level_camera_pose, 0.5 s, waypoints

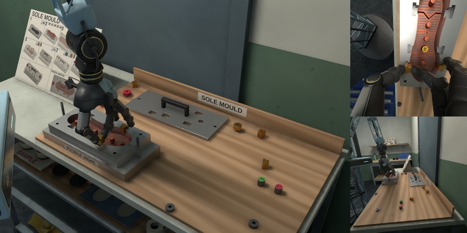R -217 616 849, 0 100 0, 59 0 81, 12, tips 0 -20 175, 30 95 176, 0 15 176, -30 98 175. Base. Camera 729, 0 55 84, 100 0 0
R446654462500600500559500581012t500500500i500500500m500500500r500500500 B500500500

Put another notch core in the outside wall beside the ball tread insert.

R446656462500600501559499581000t500511496m500485494
